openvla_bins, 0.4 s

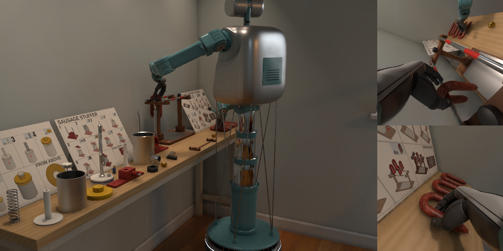R 202 23 2699, -33 87 36, 48 -17 86, 19, tips 15 30 124, 21 64 125, 4 64 125. L -196 -191 2417, -32 88 36, -48 18 -86, 50, tips 15 -14 125, 21 -79 125, 4 -79 126. Base. Camera 1376, 0 -98 -20

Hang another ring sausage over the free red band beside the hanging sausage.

129 103 123 128 126 131 12 128 128 128 128 128 128 128 128 128 140 106 121 128 130 127 134 128 128 128 128 128 128 128 128 128 128 128 128
